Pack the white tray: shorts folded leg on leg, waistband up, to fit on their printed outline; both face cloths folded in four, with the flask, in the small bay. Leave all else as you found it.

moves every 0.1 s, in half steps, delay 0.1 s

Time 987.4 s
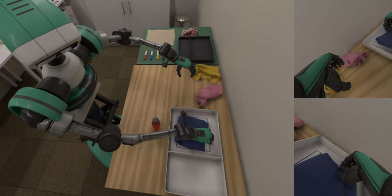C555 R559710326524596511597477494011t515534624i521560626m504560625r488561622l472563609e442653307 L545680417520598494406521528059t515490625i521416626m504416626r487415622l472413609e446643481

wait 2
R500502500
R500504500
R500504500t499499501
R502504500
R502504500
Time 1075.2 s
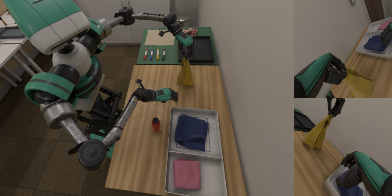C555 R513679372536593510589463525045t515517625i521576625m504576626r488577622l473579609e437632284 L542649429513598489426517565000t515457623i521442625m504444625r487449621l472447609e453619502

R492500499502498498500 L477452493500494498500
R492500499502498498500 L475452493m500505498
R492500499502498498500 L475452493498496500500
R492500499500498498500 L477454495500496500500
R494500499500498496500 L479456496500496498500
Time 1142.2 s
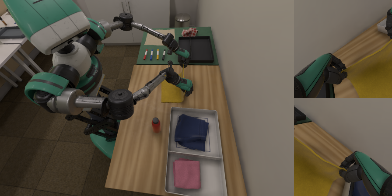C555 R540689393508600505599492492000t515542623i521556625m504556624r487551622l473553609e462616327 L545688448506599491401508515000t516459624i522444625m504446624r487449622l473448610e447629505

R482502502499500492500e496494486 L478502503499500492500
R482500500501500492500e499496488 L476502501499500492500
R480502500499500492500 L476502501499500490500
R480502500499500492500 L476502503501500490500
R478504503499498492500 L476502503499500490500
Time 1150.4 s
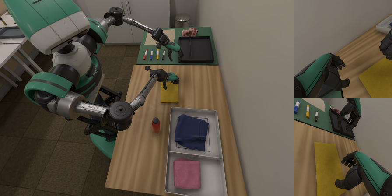C555 R518694412506600497568498574057t515511625i521583626m504583625r487583622l473586610e459628321 L534681459510599489402512516039t515480624i521426625m504426626r487425622l473424610e433624513

R504504514500472500500t500499500i500501500 L516482512
R504504514500474500500 L514484512498502502500
R504504514500474500500m500501500r501501500l500501500 L511484511498502502500
R502504514500474500500 L512484513496502502500
R502506514498474502500r500501500 L510484513
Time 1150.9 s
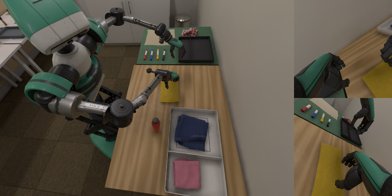C555 R519695415507600499548498588058t515510625i521583626m504583625r488584622l473587609e460630325 L537676462508599487402510517039t515480624i521426625m504426626r487425622l473424610e434624513

R503506512498474502500 L510486513498502502500
R503504512500476500500t500499500i500501500m500501500r500501500 L509488511498502502500
R501504510500476500500 L509490507498502502500
R501504510500478500500 L504492503
R503504510500480500500
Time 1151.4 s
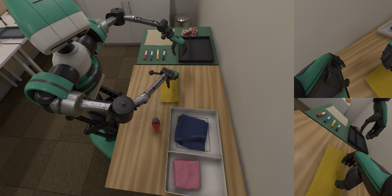C555 R519696418506600499529499596059t515510625i521584626m504584625r488585622l473587610e459633330 L539674465506599485402508519039t515480624i521426625m504426626r487425622l473424610e435624512

R503504510500480500500t500499500i500501500r500501500l500501500
R503502510500482500500
R501502510498484500500
R501502508498486500500
R500502504500488502500
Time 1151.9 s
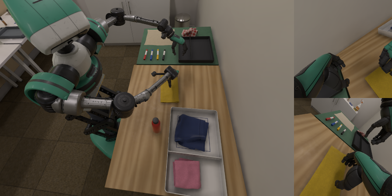C555 R520697421506600499511500599061t515509625i521585626m504584625r488586622l473588609e459635338 L539674465506599485402508519039t515480624i521426625m504426626r487425622l473424610e435624512

R500500502
hold
hold
hold
R500506498
R500512498
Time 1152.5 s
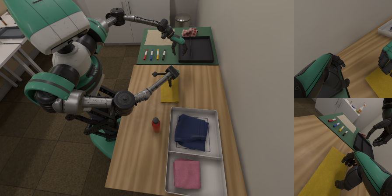C555 R520697421505600500508500600061t515509625i521585626m504584625r488586622l473588609e459636340 L539674465506599485402508519039t515480624i521426625m504426626r487425622l473424610e435624512

R498518498e500502504
R498522500500498502500
R498524498
R498526498
R500526498498500500500
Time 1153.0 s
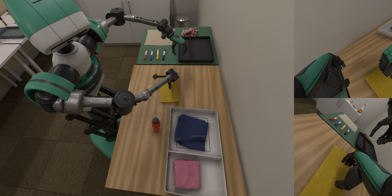C555 R519703421504600500508500600061t515509625i521585626m504584625r488586622l473588609e458637342 L539674465506599485402508519039t515480624i521426625m504426626r487425622l473424610e435624512

R498524498498498502500
R498524498
R498522498
R498518500
R498516500500500502500
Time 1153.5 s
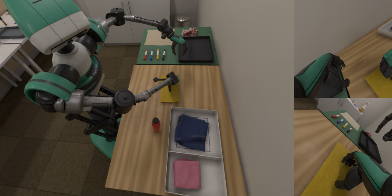C555 R519710420503600499507500600061t515509625i521585626m504584625r488586622l473588609e457641345 L539674465506599485402508519039t515480624i521426625m504426626r487425622l473424610e435624512

hold
hold
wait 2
R500502498
R500504500
R500506500
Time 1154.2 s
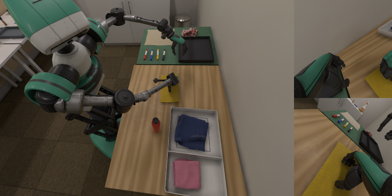C555 R519712420502600499507500600061t515509625i521585626m504584625r488586622l473588609e456641347 L539674465506599485402508519039t515480624i521426625m504426626r487425622l473424610e435624512

R500506500
R500506500
R500506500m501501500
R500506500
hold
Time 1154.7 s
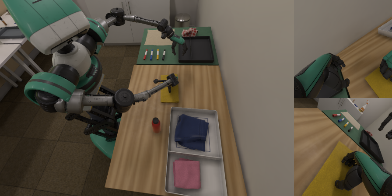C555 R519713420502600500507500600061t515509625i521585626m504584625r488586622l473588609e456642348 L539673465506599485402508519039t515480624i521426625m504426626r487425622l473424610e435624512

Rt500502500i500499500m500499500r500496500l500496500
R500506500t500509500i500496500m500497500r500494500l500494500
Rt501516499i499492500m500496500
Rt501518498i499491499m500495499r500496500l500497499
Rt501515497i499490499m500493499r500495500l500496500
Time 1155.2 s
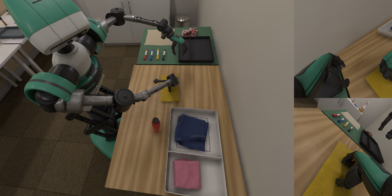C555 R519713421502600500507500600048t515518624i521581626m504582625r488580622l473582610e456642348 L539674465506599485402508519039t515480624i521426625m504426626r487425622l473424610e435624512

Rt500507499i500492499m500493500r500493500l500493500
R498506498t500502500i500495500r500495500l500495500
Rt500495501i501500500m500500501r500499500l500499500
Rt499490502i500504501m500503501r500504500l500505500
Rt499488502i500505501m500504501r500505500l500506500
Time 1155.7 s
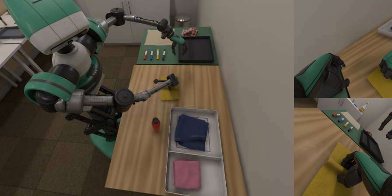C555 R519713421502600500507500600035t516524623i521574625m504575625r488575622l473577609e456642348 L539674465506599485402508519039t515480624i521426625m504426626r487425622l473424610e435624512

Rt499489501i500505501m500504501
Rt500491500i500505500
Rt500493500m500503501
Rt501495500i501504500
Rt501504500i500499500m499500500r500495500l500495500
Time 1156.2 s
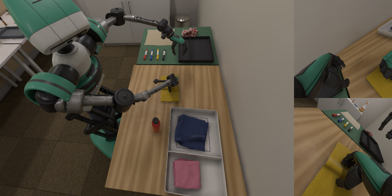C555 R519713420502600500507500600050t515513624i521578625m504578625r488579622l473581609e456642348 L539674465506599485402508519039t515480624i521426625m504426626r487425622l473424610e435624512

Rt501512499i500495500m500498500r500494500l500493500
Rt501518497i500491499m500496499
Rt501518497i500491499m500496499r500497500
Rt501514497i500491498m500495499r500497500l500497500
R500506498t500505499i500495499m500496500r500496500l500496500
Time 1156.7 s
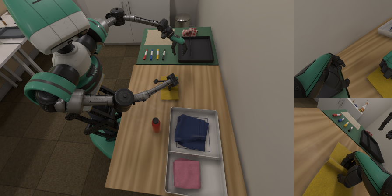C555 R519713421502600500507500600027t516530622i521571625m504574624r488572622l473575609e456642348 L539674465506599485402508519039t515480624i521426625m504426626r487425622l473424610e435624512

Rt500503500i500495500m500496501r500495500l500495500
Rt500499501i500497501m500498501
R498506498t500504500i500495500m500497500r500497500l500497500
Ri500495499m500497500r500497500l500497500
R500508496t500507499i500494499m500496500r500497500l500497500
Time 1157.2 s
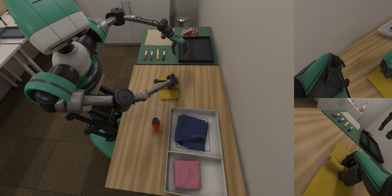C555 R519713421502600500507500600017t516535622i521566625m504568624r488566622l473568609e456642348 L539674465506599485402509519039t515480624i521426625m504426626r487425622l473424610e435624512

Rt500505499r500497500l500497500
Rt500507498i500493499m500496500r500497500l500497500
Rt501507498i500493499r500497500l500497500
Rt501508497i500493498m500496499r500497500
Rt501508497i500493498m500496499l500498500
Rt501509497r500498500
hold
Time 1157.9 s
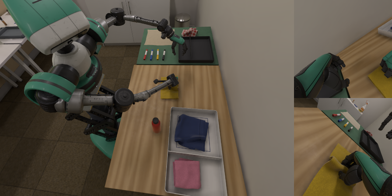C555 R519713421502600500507500600010t516538622i521562624m504563624r488561622l473563609e456642349 L539674465506599485402508519039t515480624i521426625m504426626r487425622l473424610e435624512

hold
Ri499493499
Rl500499500
Rr500499500
Rt501509497i500493498m500497500r500498500l500499500
hold
R500506496l500499500
Rt501510497i500493498
hold
Ri500492498m500497499r500499500l500499500
hold
Rr500498499
Rt501510497
hold
Rr500499500
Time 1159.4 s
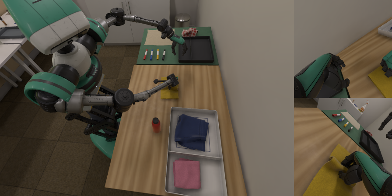C555 R519713421502600500507500600008t516538622i521561625m504561624r488558622l473560609e456642348 L539673465506599485402509519039t515480624i521426625m504426626r487425622l473424610e435624512

Rt501511496i499491497m500497499l500499500
R498508498r500499500
R500498500500500500500
R500494498
R498490498
R498484498
R498476498
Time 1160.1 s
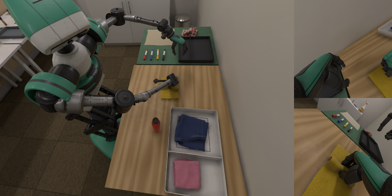C555 R519712420502600500507500600007t516539622i521561625m504561624r488557622l473559609e456642347 L539674465506599485402508519039t515480624i521426625m504426626r487425622l473424610e435624512

R500472500
R500470500m500497500
R500470500
R500468500r500499500
R500466500m501497499l499499500
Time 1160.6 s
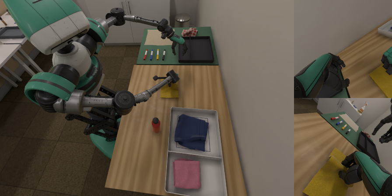C555 R519704420502600500507500600007t516539622i521561625m504560625r488557622l473559609e457639343 L539674465506599485402508519039t515480624i521426625m504426626r487425622l473424610e435624512

R500464498r500499500
R498462498
R500458498498502500500
R500458496e508474485
R500458496500502500500
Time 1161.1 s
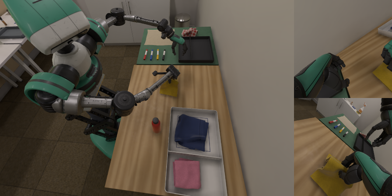C555 R519693420502600499508501600007t516539622i521561625m504560625r488556622l472558609e460634338 L539674465506599485402508519039t515480624i521426625m504426626r487425622l473424610e435624512

R498460496500504502500
R498462496500504502500
R500464496500504500500
R500466496500504500500
R499472494500506500500
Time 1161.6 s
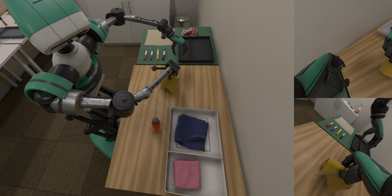C555 R519684419502600499511500599007t516539622i521561625m504560625r488556622l472558609e461630335 L539674465506599485402508519039t515480624i521426625m504426626r487425622l473424610e435624512

R499474492500508500500
R499472490500510500500
R498472486500514500500
R498474484500518500500e500478470
R498476482500520502500e500476470
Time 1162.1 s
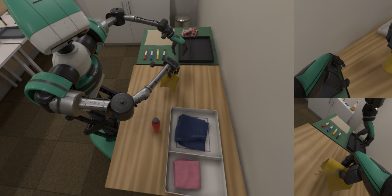C555 R518677416502600499521500598007t515539622i521561625m504560625r488556622l472558609e461626330 L539674465506599485402508519039t515480624i521426625m504426626r487425622l473424610e435624512

R498476482500522502500
R498476480500524500500
R497474478500526500500
R497476476500526500500
R497476474500528500500
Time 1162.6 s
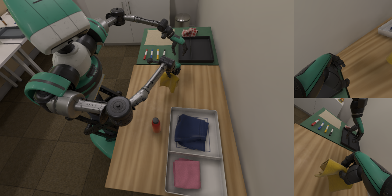C555 R518670410501600499543500590007t514539622i521560625m505560625r488557622l472558609e460619319 L539674465506599485402508519039t515480624i521426625m504426626r487425622l473424610e435624512

R497476474500530500500m500496499
R497478474500532500500
R497478474500532500500r500499500e493472475
R497478472500532500500t503511496e493472477
R499478472500532500500e491474479
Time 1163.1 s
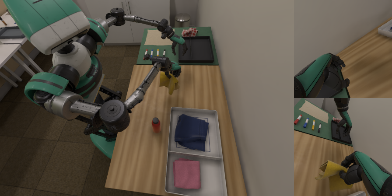C555 R517664403501600499567500574006t513539622i521560625m504560625r488556622l472558609e458613312 L539674465506599485402508519039t515480624i521426625m504426626r487425622l473424610e435624512

R499480472500532502500i500492498
R497480474500532500500
R497482474500534500500
R497482474500532500500t505512496l500499500
R497482474500530500500i499492497r500499500
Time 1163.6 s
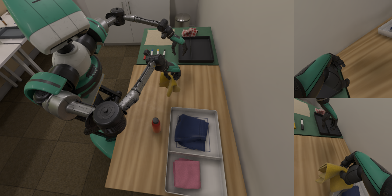C555 R517659396501600500586499551005t512539622i522559625m504560625r488556622l472558609e456608307 L539674465506599485402508519039t515480624i521426625m504426626r487425622l473424610e435624512

R497484474498530500500
R497484476498530502500m500495498
R497484476500528502500e498482498
R499484478500526500500
R498486480500524500500
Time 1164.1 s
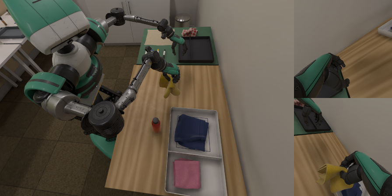C555 R516655390500600500596500527005t511539622i521558625m504560625r488556622l472557609e455605305 L539674465506599485402508519039t515480624i521426625m504426626r487425622l473424610e435624512

R498486482500522500500
R498488484498520500500
R498488486498516500500
R499490490500512500500
R499494494
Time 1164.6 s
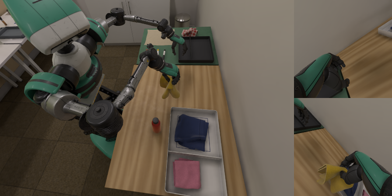C555 R515652386500600499599500511004t511539622i521558625m504560625r488556622l472557609e455603305 L539674465506599485402508519039t515480624i521426625m504426626r487425622l473424610e435624512

hold
hold
hold
hold
hold
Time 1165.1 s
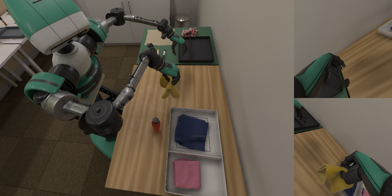C555 R515652386500600500599500510004t511539622i521558625m504560625r488556622l472557609e454603305 L539674465506599485402508519039t515480624i521426625m504426626r487425622l473424610e435624512

hold
hold
R500498484
R502498466500502500500
R503496453500504500500 L500498500
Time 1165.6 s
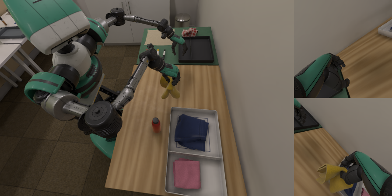C555 R516652382500600500600500509004t511539622i521558625m504560625r488556622l472557609e453603302 L539674465506599485402508519039t515480624i521426625m504426626r487425622l473424610e435624512

R502496447e480496466
R503496441500504500500e475492463
R505494437
R504494433500504502500
R504496429500504502500
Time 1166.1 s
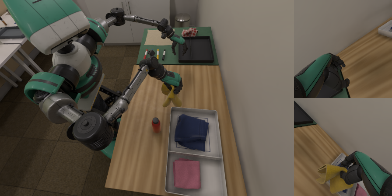C555 R517651367500600500600500506004t511539622i521558625m504560625r488556622l472557609e446603292 L539673465506599485402508519039t515480624i521426625m504426626r487425622l473424610e435624512

R503496427500504500500
R503496425500504500500
R503494425500506500500
R503494425r500499499e462500464
R501496427498504500500e462496468
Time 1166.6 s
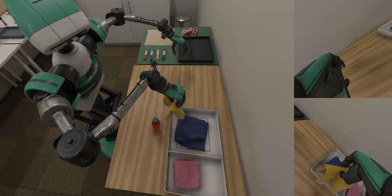C555 R518650347500600500600500503004t511539622i521558625m504560625r488556622l472557609e436604281 L539674465506599485402508519039t515480624i521426625m504426626r487425622l473424610e435624512

R499496428498506500500
R498496430i499493498r500499500
R494500430500504502500
R492502432500504502500
R490502433500506500500t505512496l500499500
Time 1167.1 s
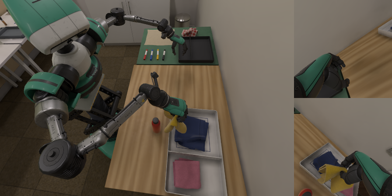C555 R516650328499600500600501499004t511539622i521558625m504560625r487555622l472557609e426606274 L539674465506599485402508519039t515480624i521426625m504426626r487425622l473424610e435624512

R486504431500506498500
R484506429500506500500i499493497
R482510430500506500500
R480512430500506500500r500499500
R478516432
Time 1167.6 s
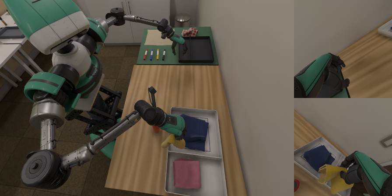C555 R512652309500600500600500493004t511540622i521558625m504560625r487555622l472556609e413609268 L539674465506599485402508519039t515480624i521426625m504426626r487425622l473424610e435624512

R478516434500504500500t506512496
R477518440500506500500
R477516446500506500500
R480516454
R481518460498504500500
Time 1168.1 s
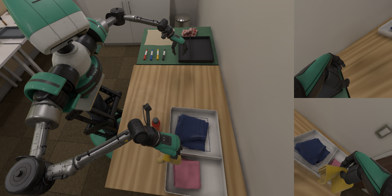C555 R507656295500600500599500490004t511540622i521557625m504560625r487555622l472556609e404611265 L539673465506599485402508519039t515480624i521426625m504426626r487425622l473424610e435624512

R482520468
R483522474500504500500
R483524478
R482528480
R482530482500502500500
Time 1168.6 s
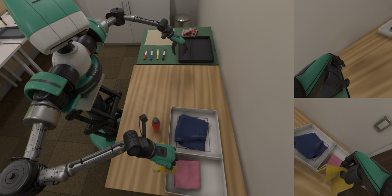C555 R502663287500600500599500487004t511540622i521557625m504560625r487555622l472556609e396613264 L539673465506599485402508519039t515480624i521426625m504426626r487425622l473424610e435624512

R482528484
R484528486500502500500
R486526488
R487522490500502500500
R489518491
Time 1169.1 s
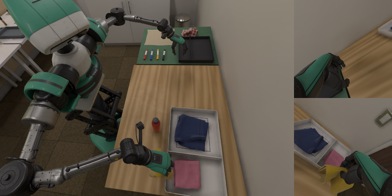C555 R498670283500600500599500486004t511540622i521557625m504560625r487555622l472556609e391614264 L539674465506599485402508519039t515480624i521426625m504426626r487425622l473424610e435624512

R493510495500502500500
hold
R500500500
hold
hold
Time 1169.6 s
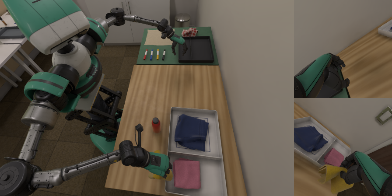C555 R497672283500600500599500485004t511540622i521557625m504560625r487555622l472556609e390614263 L539674465506599485402508519039t515480624i521426625m504426626r487425622l473424610e435624512

hold
hold
hold
hold
hold
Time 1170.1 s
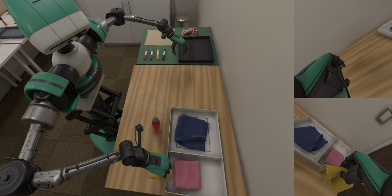C555 R497672283500600500599500485004t511540622i521557625m504560625r487555622l472556609e391614264 L539673465506599485402508519039t515480624i521426625m504426626r487425622l473424610e435624512

hold
hold
hold
R498500500
R490500501
R478502503
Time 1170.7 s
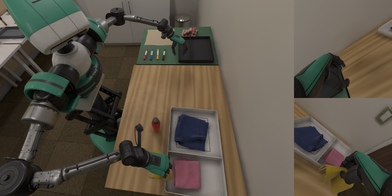C555 R496672283500600500599500485004t511540622i521557625m504560625r487555622l472556609e390614264 L539674465506599485402508519039t515480624i521426625m504426626r487425622l473424610e435624512

R470504504
R464506502
R464508504
R466508504
R474508503
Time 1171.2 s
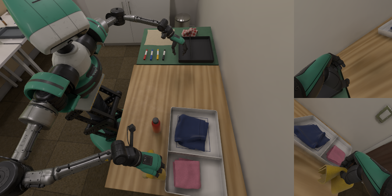C555 R487674284500600499599499485004t511540622i521557625m504560625r487555622l472556609e382614264 L539673465506599485402508519039t515480624i521426625m504426626r487425622l473424610e435624512

R482510502
R492514501
R498518500
R504520500
R506522499
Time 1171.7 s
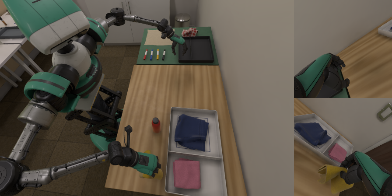C555 R485677284500600499599500485004t511540622i521557625m504560625r487555622l472556609e380614264 L539673465506599485402508519039t515480624i521426625m504426626r487425622l473424610e435624512

R508520499
R510518499
R514512498
R518506498
R524504497
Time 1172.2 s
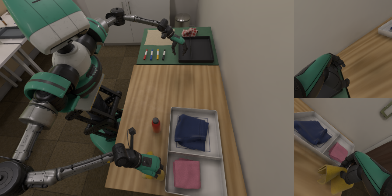C555 R489682284500600500599500485004t511540622i521557625m504560625r487555622l472556609e384615264 L539673465506599485402508519039t515480624i521426625m504426626r487425622l473424610e435624512

R528504497
R532504496
R534502496
R536502496
R534504496e538498501
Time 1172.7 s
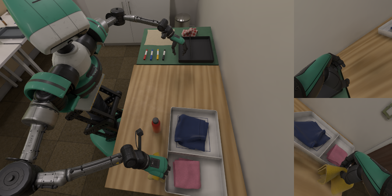C555 R497683283500600500599500485004t511540622i521557625m504560625r487555622l472556609e393616264 L539673465506599485402508519039t515480624i521426625m504426626r487425622l473424610e435624512

R532506496
R534504494
R532508496
R532506496
R532508496
